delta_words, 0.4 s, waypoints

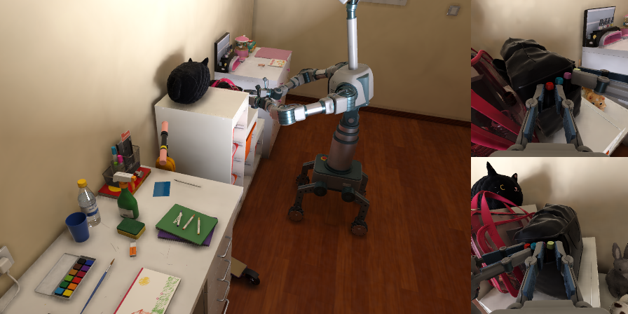R 109 969 2137, -98 -10 -16, -18 22 96, 20. L 85 975 2066, -70 12 70, 71 20 68, 19. Base. Camera 1053, 2 58 82, 100 -4 0

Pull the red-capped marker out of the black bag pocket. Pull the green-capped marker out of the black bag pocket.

R left 1 down 1 ccw 1 close 10 L left 1 down 1 tipaway 0 close 10 B500500500
